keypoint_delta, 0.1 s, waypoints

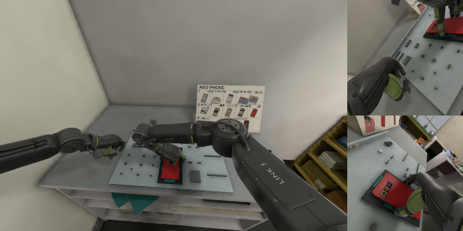R -8 518 314, 2 100 0, 100 -2 -6, 81, tips 15 -2 124, 24 94 126, 7 94 125, -10 43 56, -22 42 51. L -268 488 332, 0 100 0, -49 1 -87, 5, tips 17 -32 107, 18 -61 108, 6 -43 75, -10 -40 67, -21 -39 60. Base. Camera 559, 0 61 79, 100 0 0

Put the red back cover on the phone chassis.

R500498499494500502506500502t500498500i500503500m500504500r500498506l501497504 L500500500498500496503500504t500500499i500500500m500500500r500500500l501500499 B500500500
